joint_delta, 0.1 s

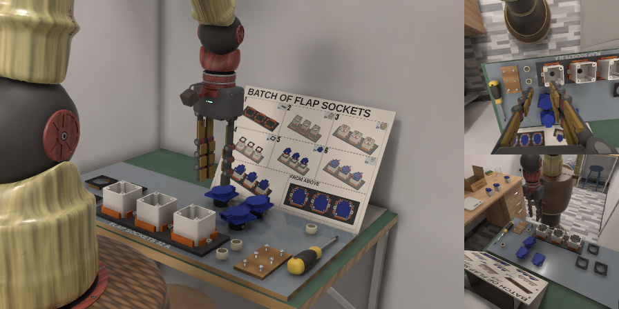R joints -11 10 33 97 0 39 15, 542 103 173, 0 0 -100, 7 100 0, 38. Torso joints 279. Camera -309 -507 559, 79 53 -31, 57 -82 5

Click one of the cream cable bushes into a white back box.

R541528518492499462475500
